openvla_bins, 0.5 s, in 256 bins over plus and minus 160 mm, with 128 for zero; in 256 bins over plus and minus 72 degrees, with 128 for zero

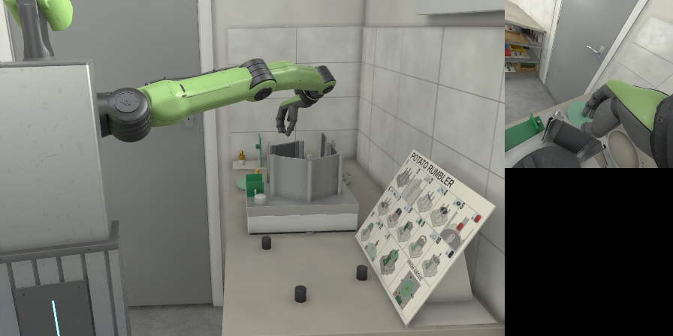R 110 -125 1527, -18 93 32, -53 -37 77, 16, tips 15 32 125, 23 62 125, 6 62 125, -10 40 66. Base. Camera 1360, -2 -95 -30

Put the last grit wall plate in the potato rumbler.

136 127 123 133 131 133 57 128 126 128 129 130 128 129 130 128 128 128 128 128 128 128
